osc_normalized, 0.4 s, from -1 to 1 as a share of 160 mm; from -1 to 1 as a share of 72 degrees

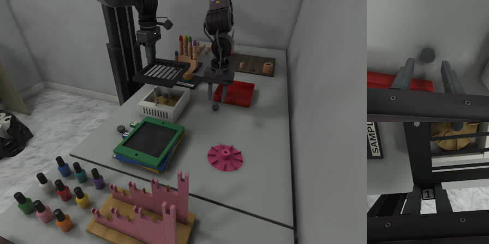R 338 -50 173, 0 0 -100, 56 -83 0, 19. L 581 101 59, 0 0 -100, -77 -63 0, 42. Base. Camera 1091 -424 495, -64 46 -61, 58 82 0

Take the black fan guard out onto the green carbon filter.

[0.315, -0.298, 0.007, -0.004, 0.000, 0.014, 1.00, 0.000, 0.000, 0.000, 0.000, 0.000, 0.000, 0.23, 0.000, 0.000, 0.000]
